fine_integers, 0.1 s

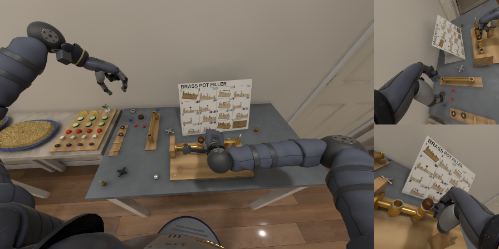R 477 -24 117, 33 9 -94, 94 -2 33, 0, tips 21 44 80, 17 48 125, 6 44 75, -10 40 66, -22 39 60. L 539 379 322, 0 0 -100, -71 71 0, 39, tips 15 -19 124, 24 -74 125, 6 -74 125, -10 -40 66, -21 -39 60. Base. Camera 128 11 608, 67 11 -73, 16 -99 0
47734,-2447,11654,20749,20730,4556,0,2123,4431,8014,1734,4838,12467,582,4391,7479,-1011,3982,6608,-2229,3862,5963,53854,37872,32161,-11995,29029,21,3946,1452,-1925,12438,2401,-7373,12548,628,-7368,12504,-1006,-3991,6630,-2113,-3864,5987,0,0,0

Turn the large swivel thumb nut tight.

46679,-769,11559,20736,20756,4497,0,2204,4515,8063,1726,4628,12379,581,4390,7470,-1013,3983,6598,-2230,3895,5974,53916,38039,32122,-11999,29032,4,3971,1461,-1933,12440,2398,-7379,12546,626,-7374,12500,-1013,-3987,6616,-2077,-3859,5993,-3,0,4
